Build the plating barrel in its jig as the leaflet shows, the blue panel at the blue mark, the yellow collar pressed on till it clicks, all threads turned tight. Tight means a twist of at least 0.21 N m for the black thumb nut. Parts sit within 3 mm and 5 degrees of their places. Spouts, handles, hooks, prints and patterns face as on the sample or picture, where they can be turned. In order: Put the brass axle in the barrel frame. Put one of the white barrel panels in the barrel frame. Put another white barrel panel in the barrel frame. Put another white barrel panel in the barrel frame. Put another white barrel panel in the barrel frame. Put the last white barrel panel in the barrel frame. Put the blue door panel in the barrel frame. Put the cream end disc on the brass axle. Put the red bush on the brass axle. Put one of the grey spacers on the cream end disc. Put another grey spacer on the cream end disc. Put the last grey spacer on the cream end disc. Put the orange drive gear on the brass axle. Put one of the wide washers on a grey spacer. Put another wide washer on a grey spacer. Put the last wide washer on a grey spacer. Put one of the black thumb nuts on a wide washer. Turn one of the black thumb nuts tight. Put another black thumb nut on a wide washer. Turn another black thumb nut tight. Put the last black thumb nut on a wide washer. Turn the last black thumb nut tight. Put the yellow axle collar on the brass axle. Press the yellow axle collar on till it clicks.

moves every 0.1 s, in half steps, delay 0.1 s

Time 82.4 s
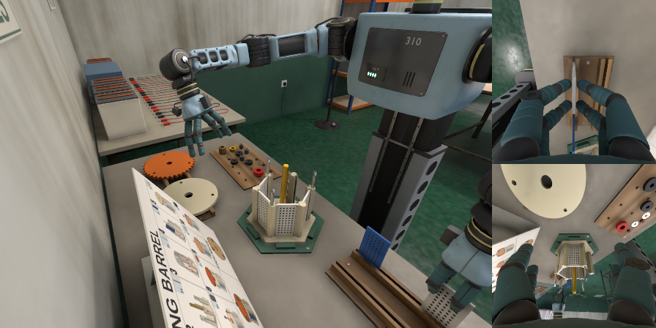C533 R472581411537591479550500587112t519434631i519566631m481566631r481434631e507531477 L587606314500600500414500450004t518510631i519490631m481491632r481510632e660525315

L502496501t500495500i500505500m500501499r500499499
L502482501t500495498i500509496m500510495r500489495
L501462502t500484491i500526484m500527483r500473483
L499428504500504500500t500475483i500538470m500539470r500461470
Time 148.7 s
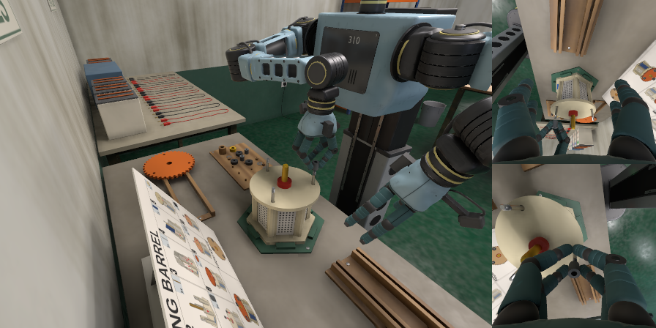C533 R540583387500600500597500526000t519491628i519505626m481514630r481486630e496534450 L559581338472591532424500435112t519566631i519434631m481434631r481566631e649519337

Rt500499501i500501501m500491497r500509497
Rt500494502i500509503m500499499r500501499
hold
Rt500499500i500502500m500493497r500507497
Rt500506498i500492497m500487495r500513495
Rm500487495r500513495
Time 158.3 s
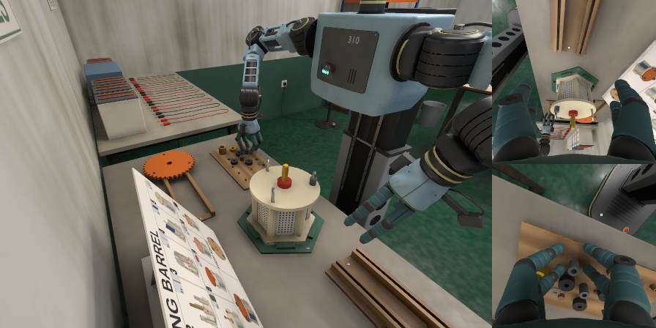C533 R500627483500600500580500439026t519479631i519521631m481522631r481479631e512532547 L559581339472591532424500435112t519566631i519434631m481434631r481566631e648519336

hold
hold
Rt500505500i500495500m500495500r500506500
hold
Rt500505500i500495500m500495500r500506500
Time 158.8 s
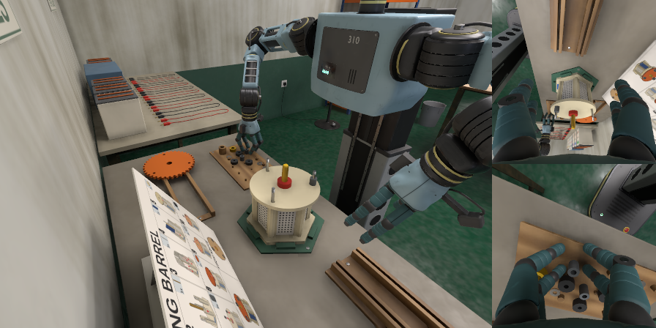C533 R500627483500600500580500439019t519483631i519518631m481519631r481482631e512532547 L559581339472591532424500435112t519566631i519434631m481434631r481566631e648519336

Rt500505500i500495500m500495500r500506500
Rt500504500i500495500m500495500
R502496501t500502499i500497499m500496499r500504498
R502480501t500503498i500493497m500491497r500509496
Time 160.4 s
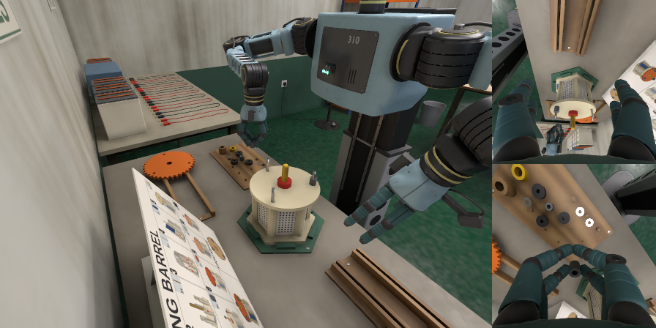C533 R504595439500600501599501485000t519492628i519505627m481515630r481487631e486537513 L559581339472591532424500435112t519566631i519434631m481434631r481566631e649519336

R515438370500452500500t500495502i500507503m500497499r500503499e467480357
R515438370498450499500
R515440372498450499500t500501499i500499499m500491496r500510496
R513440371498450499500t500507497i500490496m500485494r500516493
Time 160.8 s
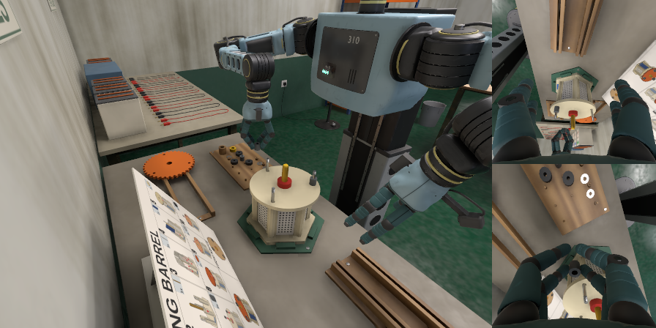C533 R506585417500600501599500513006t519488630i519510629m481515631r481486631e482534489 L559581338472591532424500435112t519566631i519434631m481434631r481566631e649519337

R513440369498450501500m500485494
R513444369498450501500i500493497m500485494
R514450367498450501500t500500501i500499500m500489496r500511496
R512460365498448501500t500495502i500507502m500497499r500503499
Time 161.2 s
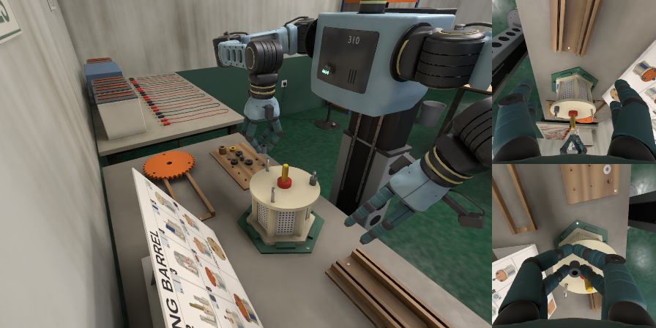C533 R508576395500600501591499541000t519492628i519505627m481515630r481487631e485528467 L559581338472591532424500435112t519566631i519434631m481434631r481566631e649519337

R512476365498448501500
R511508377498450501500t500498500i500503501m500494498r500506498
R508538397498456501500t500504498i500494498m500488496r500513495
R505556433496468501500t500507497i500490496m500484494r500516493
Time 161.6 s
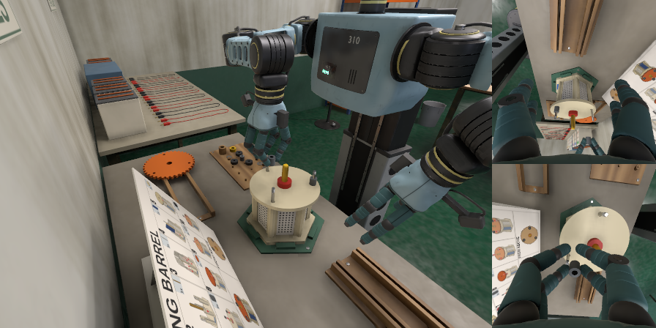C533 R510576371500600502574498567000t519491629i519507628m481515630r481487631e496525448 L559581338472591532424500435112t519566631i519434631m481434631r481566631e649519337

R500556467496482501500
R498538491t500503499m500485494
R498520501t500497501i500504501m500494498r500506497
Rt500495502i500507503m500497499r500503499
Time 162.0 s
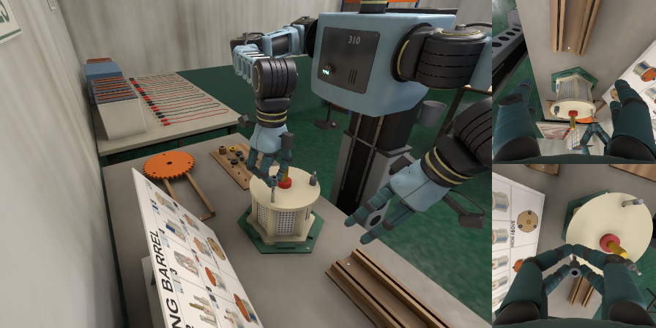C533 R510582369500600501570500571000t519492628i519505627m481515630r481487631e499528444 L559581338472591532424500435112t519566631i519434631m481434631r481566631e649519337

hold
Rt500501500i500499500m500491497r500510497
Rt500507498i500491496m500485494r500516494
Rt500507497i500490495r500516493
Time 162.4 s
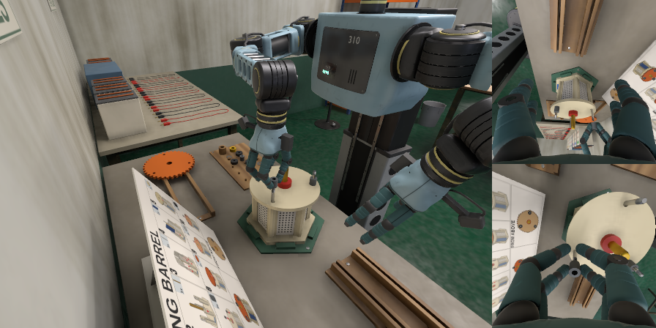C533 R510582369500600500570500571001t519491629i519507628m481515631r481487631e499528444 L559581338472591532424500435112t519566631i519434631m481434631r481566631e649519337

Rm500485494
Rt500500499i500499500m500489496r500511496
Rt500495502i500507503m500497499r500503499
hold
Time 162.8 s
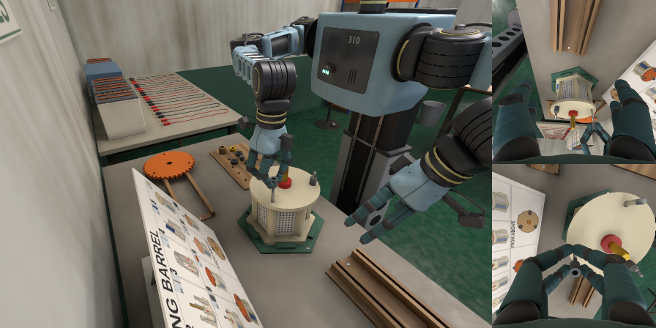C533 R510582369500600500571500571000t519491628i519506628m481515631r481487631e499528444 L559581338472591532424500435112t519566631i519434631m481434631r481566631e649519337

Rt500498501i500503501m500494498r500506497
Rt500504498i500494497m500487495r500512494
Rt500507497i500490495m500484493r500515493
R501498504m500484494
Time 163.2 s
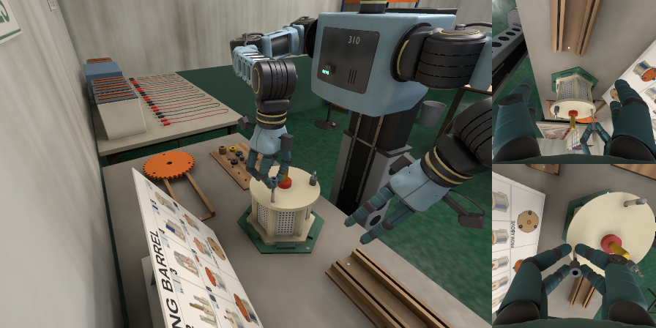C533 R510582369500600500571500571000t519492628i519505627m481515630r481488630e499528444 L559581338472591532424500435112t519566631i519434631m481434631r481566631e649519337

Rt500503499i500495498
Rt500497501i500504502m500494498r500505498
Rt500495502i500507503m500496499r500503499
R501500504i500506502m500496499
Rt500501500i500499500m500491497r500509497
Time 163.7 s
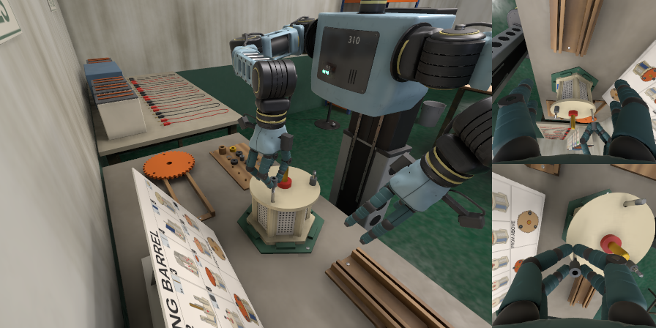C533 R510582369500600500571500571005t519488629i519510629m481516631r481486630e499528445 L559581338472591532424500435112t519566631i519434631m481434631r481566631e649519337

Rt500506498i500490496m500485494r500515494
Rt500507497m500484493
Rr500515494
R501502502501500498500t500501500i500499500m500489496r500511496
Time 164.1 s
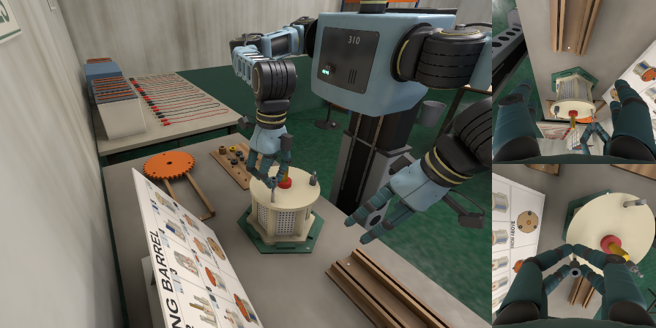C533 R510583369500600500571500571000t519492628i519505627m481515631r481487630e499528445 L559581338472591532424500435112t519566631i519434631m481434631r481566631e649519337

R501508502503500497500t500495502i500507502m500497499r500503499
R501516502505500497500
R501520502t500498501i500503501m500494498r500506498
R502518501t500504498i500494497m500487495r500512495
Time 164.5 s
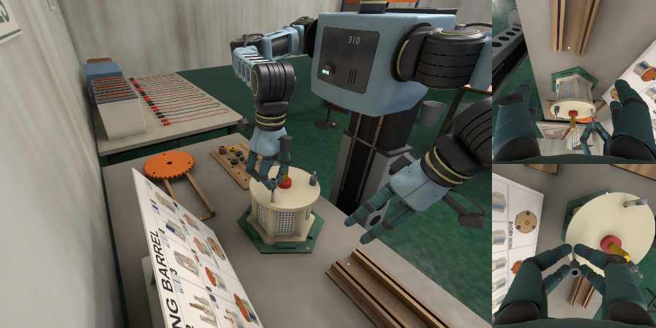C533 R510584369501600502571498571005t519488630i519510629m481516631r481486631e500529444 L559581338472591532424500435112t519566631i519434631m481434631r481566631e649519337

Rt500507497i500490496m500484494r500516493
R501504502
Rm500485494
Rt500497501i500504502m500494498r500506498
